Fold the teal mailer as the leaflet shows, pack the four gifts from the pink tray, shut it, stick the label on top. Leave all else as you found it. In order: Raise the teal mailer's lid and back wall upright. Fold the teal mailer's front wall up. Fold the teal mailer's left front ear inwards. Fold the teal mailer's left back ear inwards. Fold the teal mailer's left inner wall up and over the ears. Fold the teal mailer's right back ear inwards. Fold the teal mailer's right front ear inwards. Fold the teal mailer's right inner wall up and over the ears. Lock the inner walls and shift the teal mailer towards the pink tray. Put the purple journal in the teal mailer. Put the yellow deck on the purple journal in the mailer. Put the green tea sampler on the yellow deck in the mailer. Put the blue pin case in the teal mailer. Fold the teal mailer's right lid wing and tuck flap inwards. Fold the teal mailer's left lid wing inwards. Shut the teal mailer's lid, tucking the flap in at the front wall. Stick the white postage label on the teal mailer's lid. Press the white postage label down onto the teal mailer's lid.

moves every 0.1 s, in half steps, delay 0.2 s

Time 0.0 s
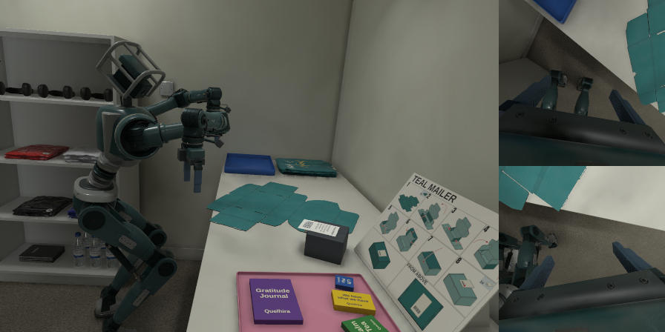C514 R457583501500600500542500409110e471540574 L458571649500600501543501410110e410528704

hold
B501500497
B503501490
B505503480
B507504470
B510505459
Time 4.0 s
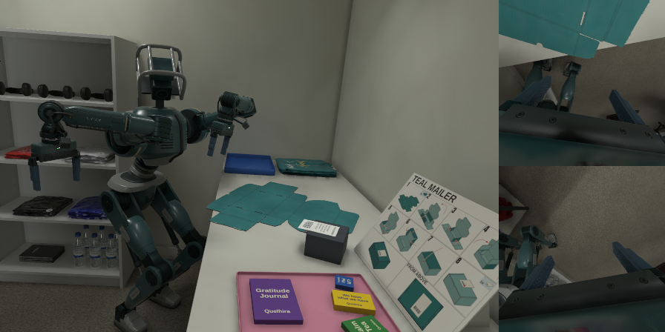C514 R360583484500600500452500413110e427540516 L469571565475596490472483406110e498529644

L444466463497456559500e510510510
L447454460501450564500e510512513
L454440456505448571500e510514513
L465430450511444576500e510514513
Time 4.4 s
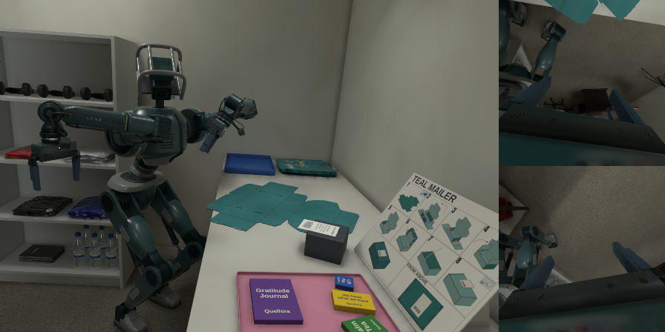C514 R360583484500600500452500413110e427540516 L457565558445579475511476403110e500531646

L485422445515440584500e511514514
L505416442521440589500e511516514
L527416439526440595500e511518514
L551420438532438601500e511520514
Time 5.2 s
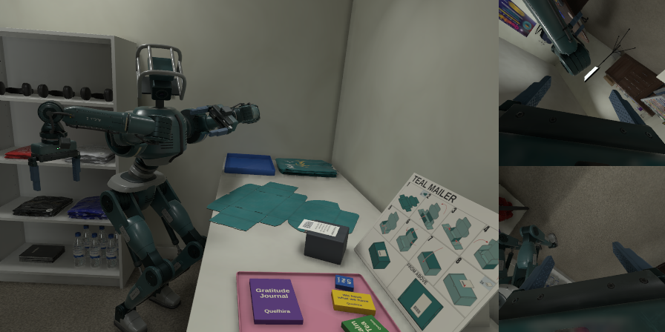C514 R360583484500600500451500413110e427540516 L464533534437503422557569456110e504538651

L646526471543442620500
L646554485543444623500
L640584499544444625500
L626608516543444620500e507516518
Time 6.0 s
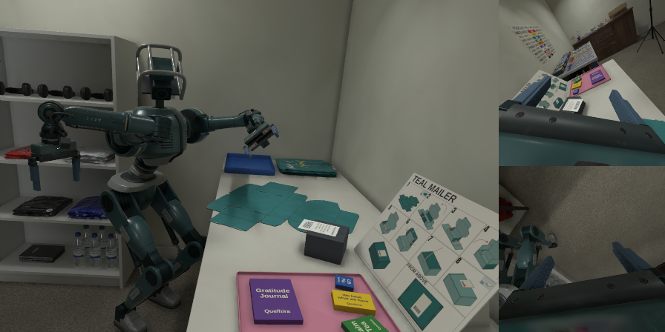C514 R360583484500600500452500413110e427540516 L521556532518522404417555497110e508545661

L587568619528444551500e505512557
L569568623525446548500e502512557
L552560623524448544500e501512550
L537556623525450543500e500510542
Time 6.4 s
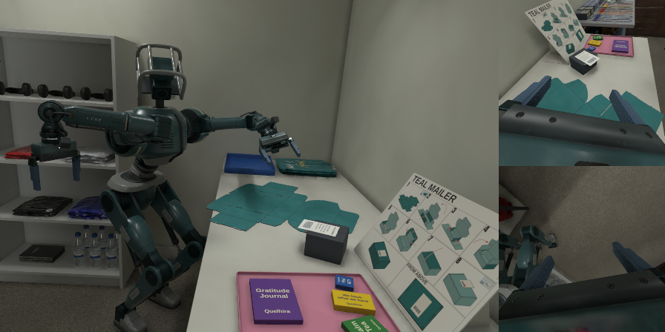C514 R360583484500600500451500413110e427540516 L541571557540552424408521466110e509549674

L525550619524454538500e497508545
L513544613522460534500e495508544
L505536608522462531500e496510538
L498528598520466528500e496510532
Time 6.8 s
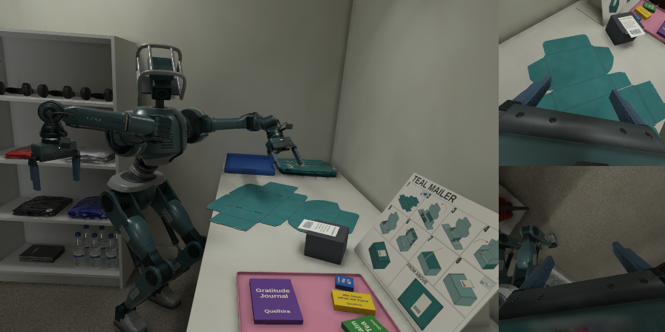C514 R360583484500600500451500413110e427540516 L548583583542576450422503437110e509551684

L494524588518470524500
L492520578517474520500
L491514568514476517500
L490510558513480516500e496506518
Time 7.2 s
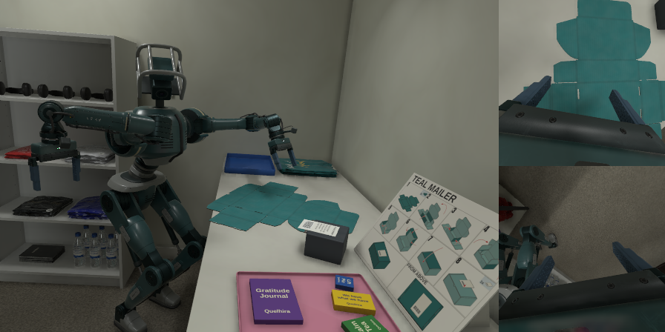C514 R360583484500600500451500413110e427540516 L547589604535589472440498420110e507552691

L491508545511486511500
L493506532508490509500
L496504521506492506500
L497502511
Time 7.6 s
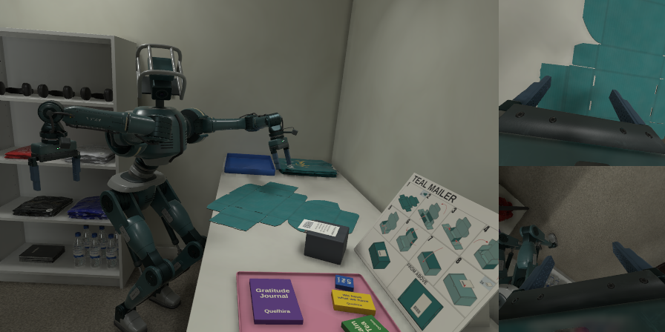C514 R360583484500600500451500413110e427540516 L545592615529594484451500413110e506553695

hold
hold
hold
hold
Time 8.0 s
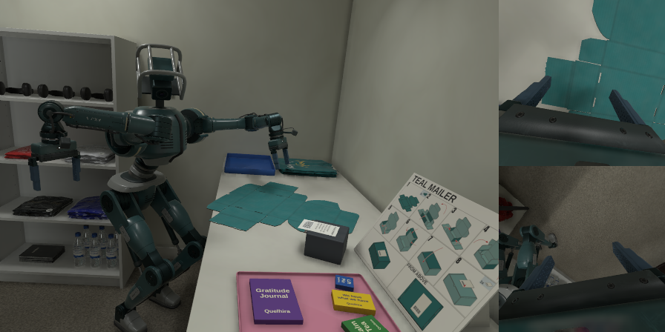C514 R360583484500600500452500413110e427540516 L545592617527595486454500411110e506553695

R500500506504500501500
R499498513508500503500
R498496521513500507500e508504506
R498494530520500511500e511504509
R497488540527500516500e513504510
R495482547532500519500e514506511
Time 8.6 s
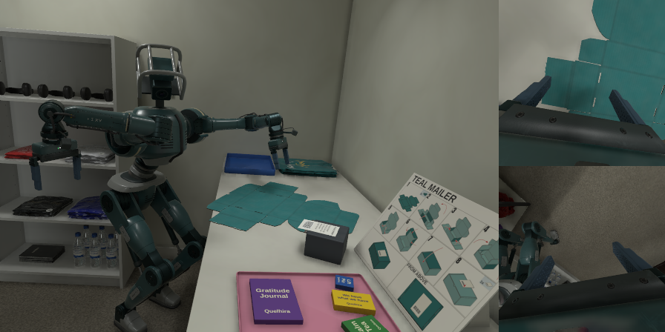C514 R359583488496600507451505413110e428541517 L545592617528595486454500411110e506553695

R493474552537500523500e515508513
R493464558541500527500e517512514
R493452561544502530500e518512516
R493442558545504534500e518514516
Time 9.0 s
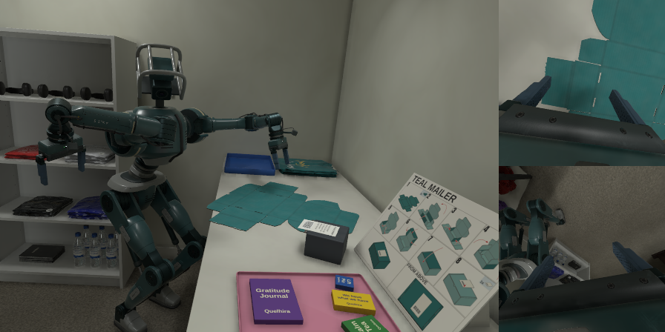C514 R358578498482593532450519416110e432543520 L545592617528595486454500411110e506553695

R494428557548504540500e520510520
R500414554549504544500e521514521
R507404547549504547500e521516521
R514396537546504550500e520518520
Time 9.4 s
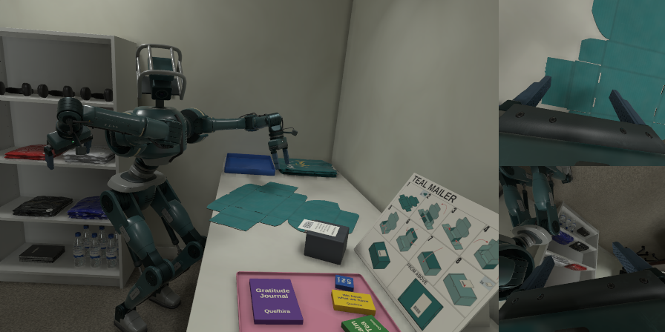C514 R357564511461570560441531425110e436545524 L545592617528595486454500411110e506553695

R524390527544504553500e521514524
R534388520542506554500e520516523
R545388512538504555500e517520520
R554394503536504554500e518518524
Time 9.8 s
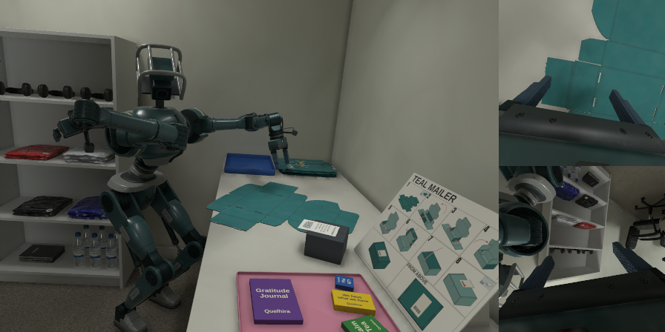C514 R361542518444528578428529437110e440548529 L545592617528595486454500411110e506553695

R561402499532504553500e514512520
R565412495528504548500e513512518
R565424492524502547500e511512517
R565434489522502543500e511516517
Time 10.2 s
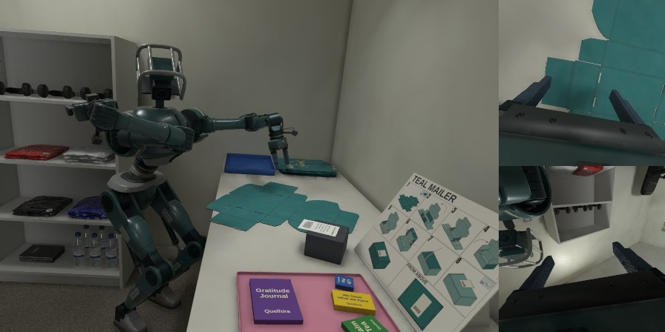C514 R372519518444485581417513445110e443551534 L545592617528595486454500411110e506553695

R561446490518502535500e510514516
R554458492514500531500e508510514
R544470493511500526500e507506513
R531478495508502517500e503504506
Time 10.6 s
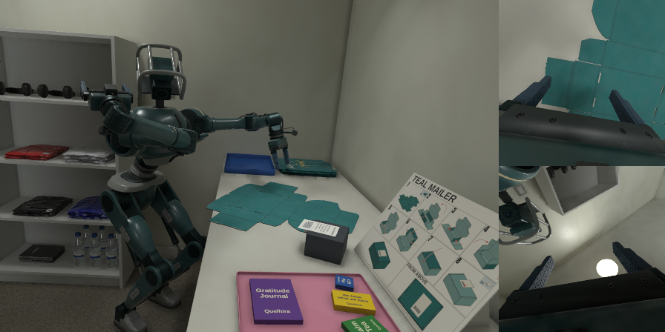C514 R386506516452459578416496446110e445554537 L545592617528595486454500411110e506553695

R518488496504502510500e500500500
R507496499501500504500e500500500
hold
hold
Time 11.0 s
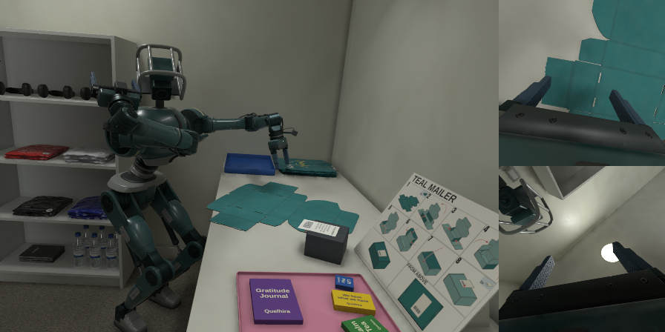C514 R392502515458450576416489446110e446554538 L545592617527595486454500411110e506553695

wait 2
R501498501500502500500
R503494503501504499500
R503490506503506497500e497502494
R506488509503508497500e499510496
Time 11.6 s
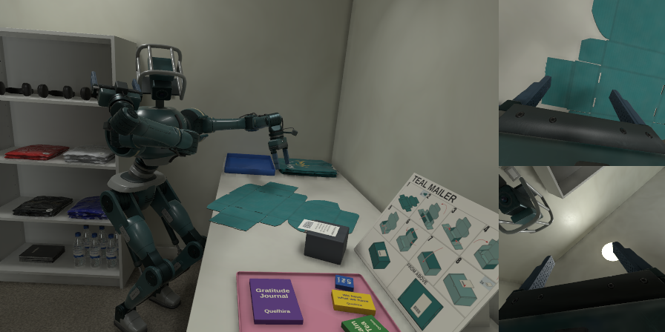C514 R392501516459449576416490447110e446554538 L545592617528595486454500411110e506553695

R508484509503512494500e499512496
R511480511503514494500e497506494
R515478516504516493500e497508494
R520474517506520492500e497512494
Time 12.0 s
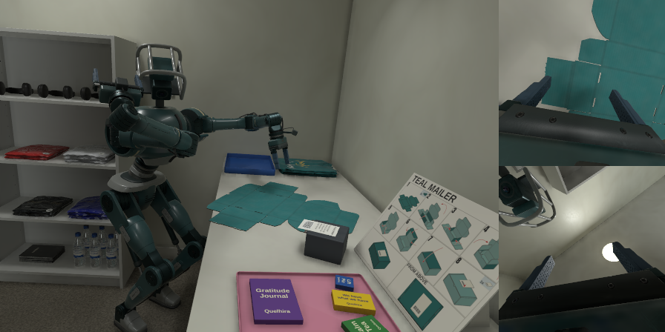C514 R394498518463449578411494454110e445556537 L545592617528595486454500411110e506553695

R524472521504524490500e494514489
R527472524503526489500e494514489
R532470527503528489500e493514487
R538470530503530486500e492518486
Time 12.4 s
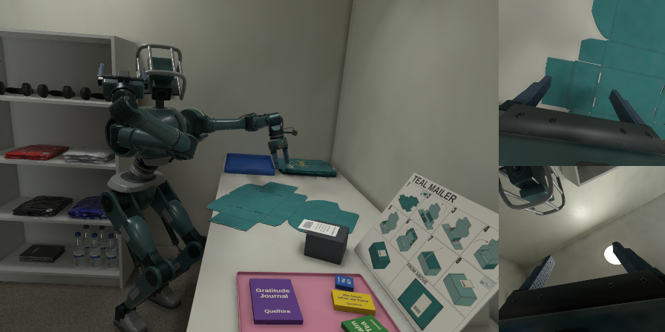C514 R399492522473449582405502470110e444558535 L545592617528595486454500411110e506553695

R545470534502532484500e490520484
R552472536500534483500e493520490
R558476539497536480500e492522489
R563480541494538480500e490524487
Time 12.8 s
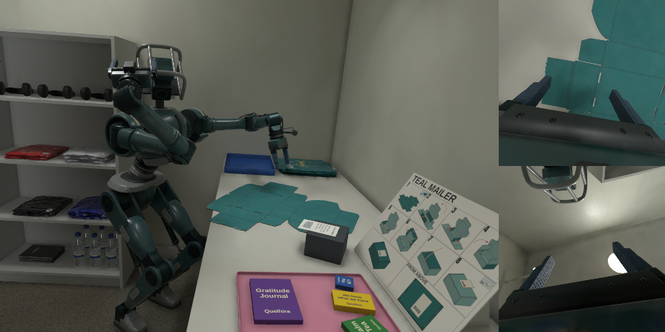C514 R408486530487450586401513493110e443562532 L545592617528595486454500411110e506553695

R572484544492540477500e487524484
R577492547487540476500e486522483
R586500550485542473500e487528487
R590508549480540472500e486526486
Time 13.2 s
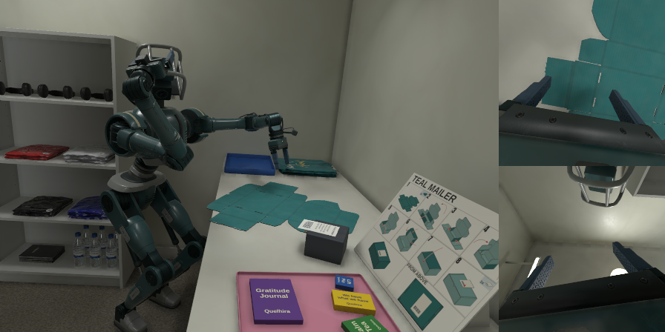C514 R423482539505457590407530520110e441567529 L545592617528595486454500411110e506553695

R596518552476540470500e483524483
R597528550472538469500e483528486
R600540550468536467500e485530490
R601552552465534467500e482530487
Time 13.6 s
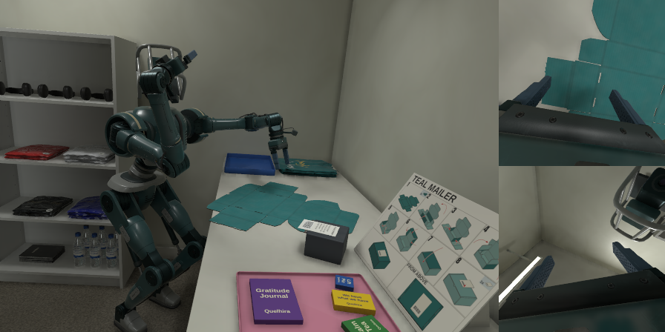C514 R443486551524469592425554537110e437573527 L545592617528595486454500411110e506553695

R603566553458530466500e480530486
R603580556452524466500e480524486
R599590566445516467500e482518487
R579592580442504476500e489502489
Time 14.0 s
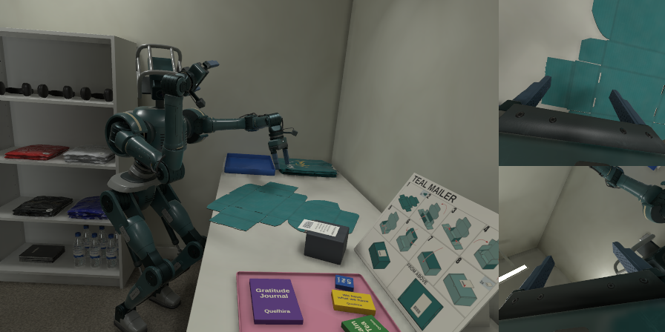C514 R466499562539489592450581530110e434579524 L545592617528595486454500411110e506553695

R555586592441490488500e500472489
R533576596442482501500e510448493
R519572591443482511500e514436497
R515574581446486514500e513432499
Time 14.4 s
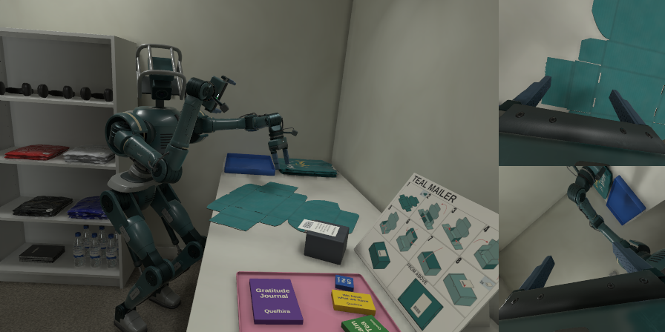C514 R479517581535524590460591491110e433574522 L545592617527595486454500411110e506553695

R519578568450490512500e513442504
R528584557453496507500e510446504
R534590548455500503500e508452506
R535592536456502501500e510462510
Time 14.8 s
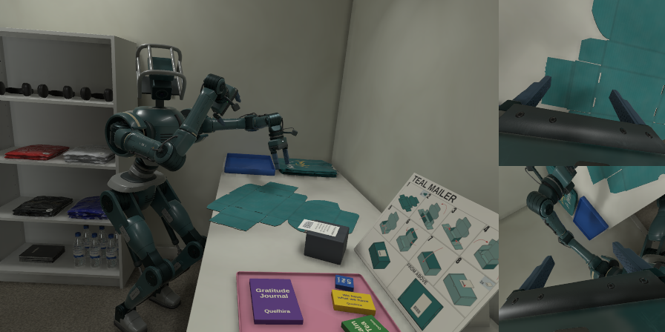C514 R484535597525559577455577456110e436562523 L545592617528595486454500411110e506554695

R531592526458502500500e507462510 Le501500499
R527594513459500501500e503466506
R528590500460502500500e504464510
R526584492462502498500e503466509
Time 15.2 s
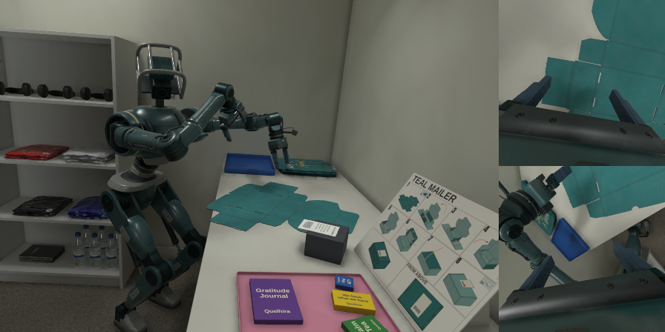C514 R491555603525580554454559434110e438554525 L545592617527595486454500411110e506554695

R523582480462500498500e503468509
R520576472463500500500e501470507
R517572466466500500500e500474506
R516564462467500498500e500472508
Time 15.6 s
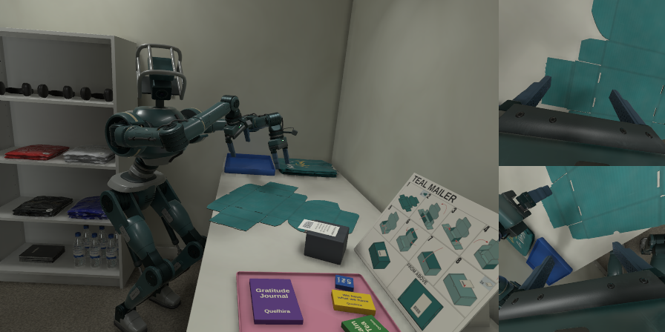C514 R496573599526592529454539420110e438547527 L545592617528595486454500411110e506554695

R514554460470500498500e500474508
R512548458472502500500e500482506
R510542459475500500500e500482506
R507538459477500500500e497482503
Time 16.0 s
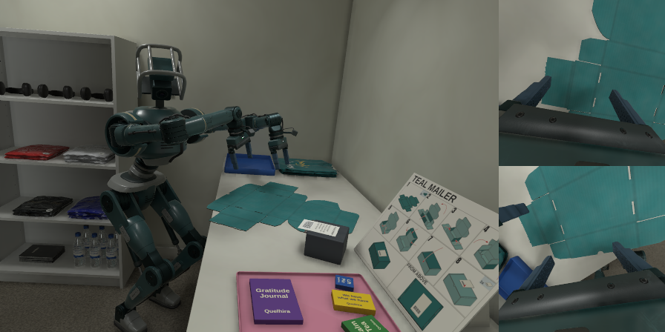C514 R499586591527596508454520414110e438542528 L545592617528595486454500411110e506554695

R507530462480500500500e497484503
R506526466483500500500e499486504
R504520470484500498500e499486504
R503516475487500499500e500488506
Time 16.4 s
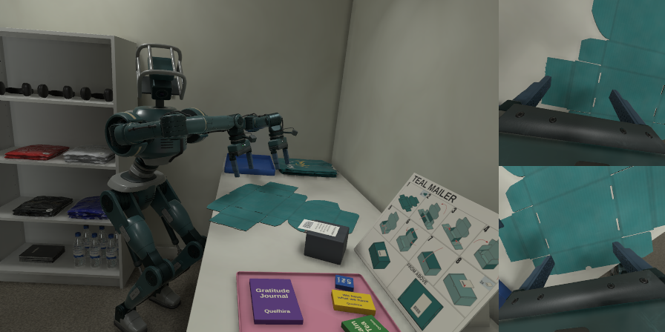C514 R501593582527596493454507412110e438539529 L545592617528595486454500411110e506554695

R503510480492500500500
R501506487494500500500
R500504492
R500502497499500501500
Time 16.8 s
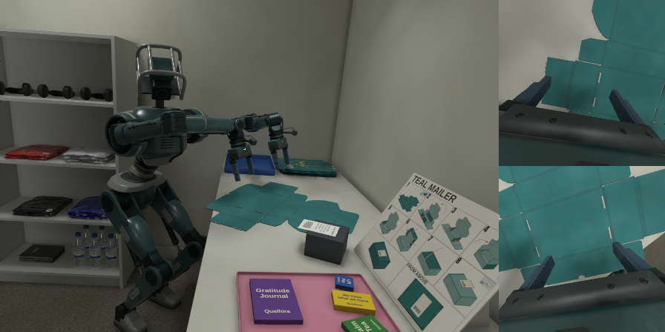C514 R502595578528595486454501411110e437537529 L545592617527595486454500411110e506554695

hold
hold
hold
R514524509497500491490 L523512492497500497460
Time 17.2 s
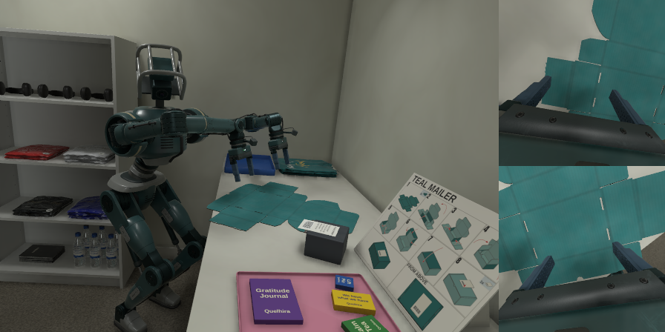C514 R502596578527595486454500411110e437537529 L545592617528595486454500411110e506554695

R530548516493500484500 L547522485496500493460
R535562519490498482500 L555528482494500491460
R534558517490498482500 L552526482496500490460
R531556517492498483500 L552528482496498490460e504508482
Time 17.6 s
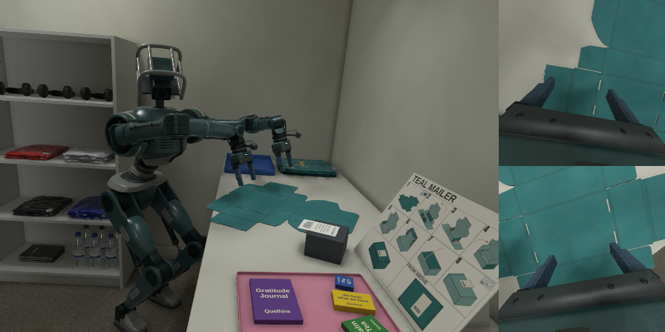C514 R507604580536592482454500411100e441541532 L552596615531594484454500411088e507556692

R527552513493498484500 L554528481494498491460
R516548507 L555526482494500491460
R506540503497500497500 L552526482496500490460
R501528501 L554526483496498490460
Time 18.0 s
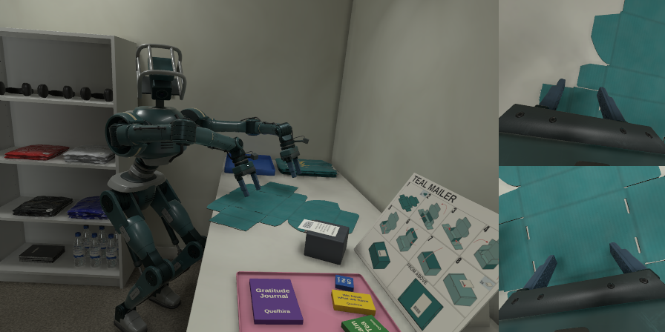C514 R512615583545587478455500411100e445547537 L564602611537591481454500411052e508558688

R500518500 L554528483494498491460
R500512500 L555526482494500491466
R497514500 L554526481496500490500
R486514506 L552528482496500490500
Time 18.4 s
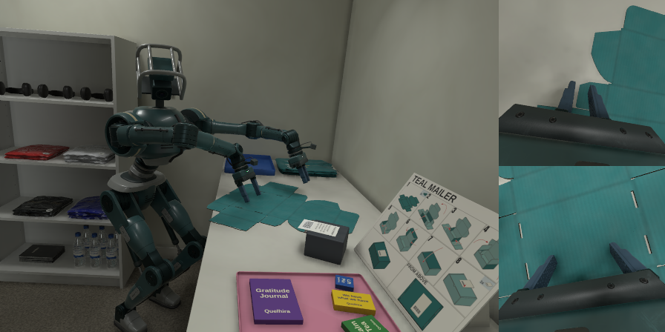C514 R512619583545586478455500411100e445549538 L576607607543588478455500411016e509562681

R472514514 L554528483494500489500
R460514520 L551530483493498490500
R460514520 L545530483494498491500
R473518513 L531536489e496512470
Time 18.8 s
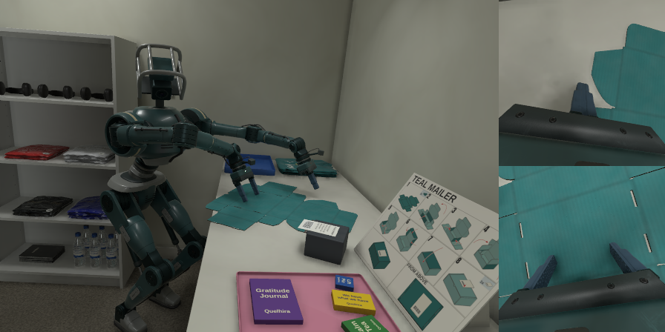C514 R508619585547585477455500411100e445548538 L587613604549583475455500411000e509566673

R487524507 L516538496
R494528503 L506534500
R494532503 L501528499
L501514499
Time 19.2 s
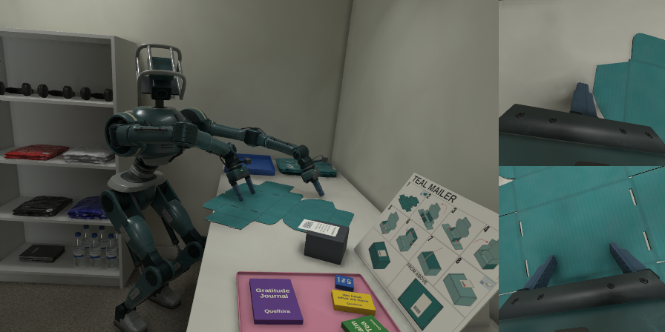C514 R506619586547585477455500411100e445548538 L591621602551582474456500410000e509569668

L501514499
hold
hold
L506510483
L507506470
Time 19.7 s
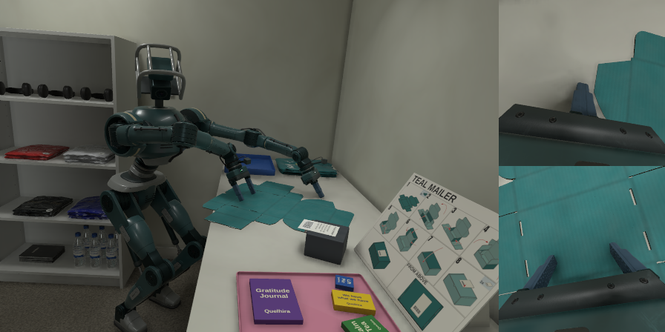C514 R506619586548585476455500411100e445548538 L591621602552581474456500410000e509570668

R494532503 L503506463
L497504469
L496494482
L496482484
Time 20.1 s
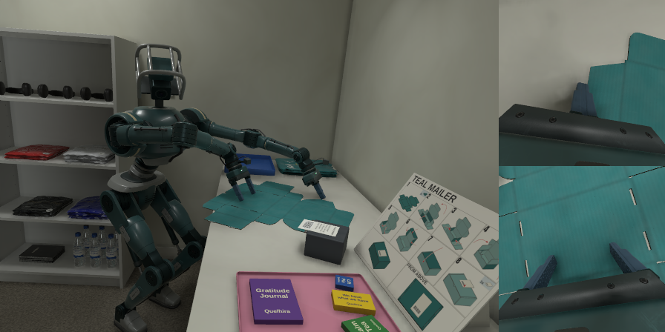C514 R506619587547585476455500411100e445548538 L591621597552582475456500410000e508570661

L494470486
L493468484
L492468480
L487464470
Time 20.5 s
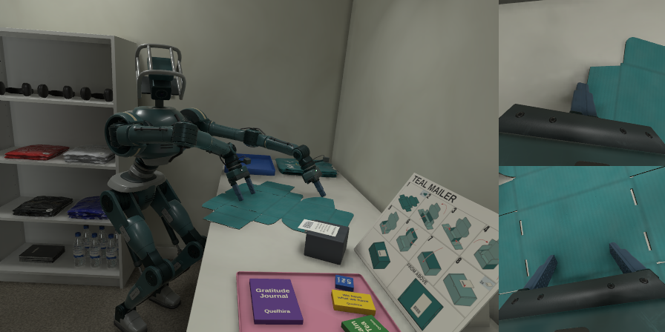C514 R506619587547585476454500411099e445548538 L591616596552582475456500410000e508567661

L482462462
L479466459497502503530
L486480477487502507500
L496496501476502513500
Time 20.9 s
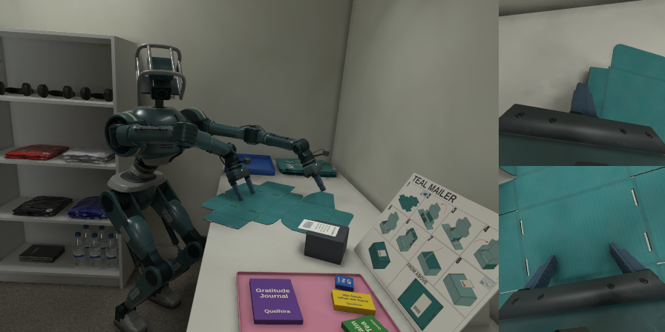C514 R506619587547585476454500411099e445548538 L588607590552582475456500410000e508563659

L503502520470502515500e508512548
L508498523470500515500e503508548
L507500518470500515500
L503506514470500515500
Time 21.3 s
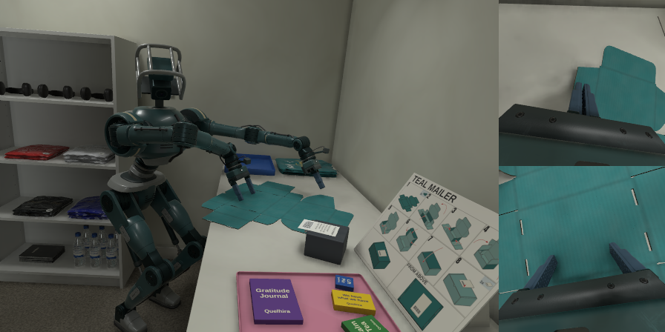C514 R506619587547585476454500411099e445548538 L588606593544580458457478412012e509565667

L501510510470500515500
L500512506470500515500
L497514503472500514500
L499516504470500513500
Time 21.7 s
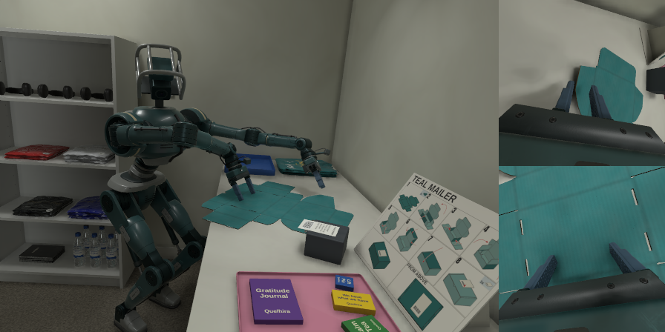C514 R506619587547585476454500411099e445548538 L587607595536573441460455420030e509570673

L497514503469500514500
L499514504472500514500
L500510503483500508500
hold
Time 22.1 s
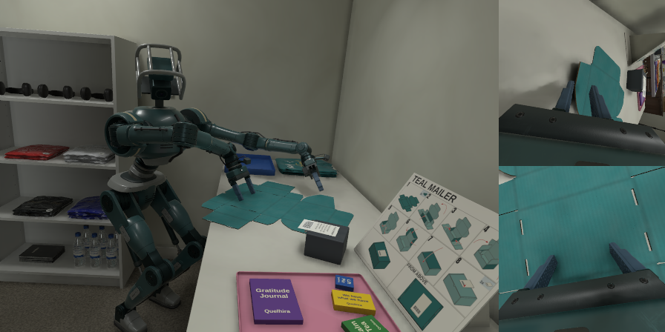C514 R506619587547585476454500411099e445548538 L586609596529561427466435432030e507577677

L503504497
hold
hold
hold
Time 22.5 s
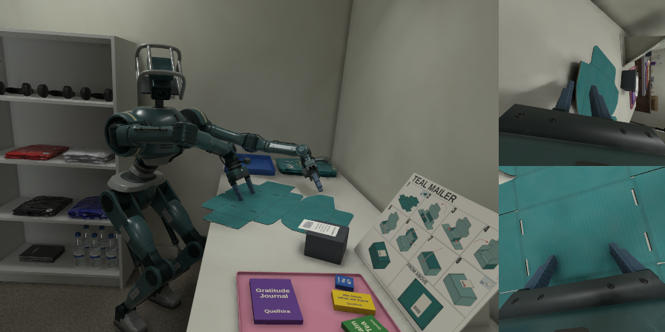C514 R506619587547585476454500411099e445548538 L586610596529560425466433434030e507578677

hold
L503506500
L504508499
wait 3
L509522483500502503503
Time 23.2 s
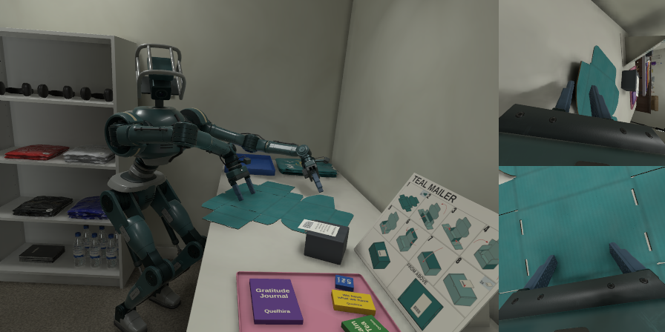C514 R506619587547585476454500411099e445548538 L587610596529560425466433434030e507578676

L513538468500504503500
L514542458
L516536462500500500467
L509522469
